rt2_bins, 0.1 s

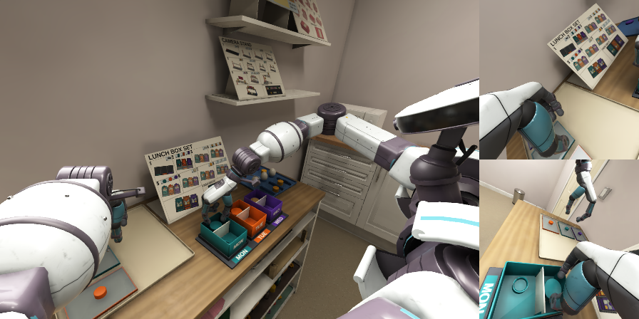R 659 108 83, -1 1 -100, 45 89 0, 21, tips 22 29 153, 23 87 155, 9 54 92. L 754 410 156, 0 0 -100, -92 39 0, 43, tips 22 -26 153, 34 -90 155, 9 -90 154. Base. Camera 178 552 628, 60 -69 -41, -73 -68 7

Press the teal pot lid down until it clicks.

0 128 128 128 128 128 128 224 128 131 128 129 125 128 128 128 128 128 128 128 128 128 128 160 128 128 128 128 128 128 128 128 128 128 128 128
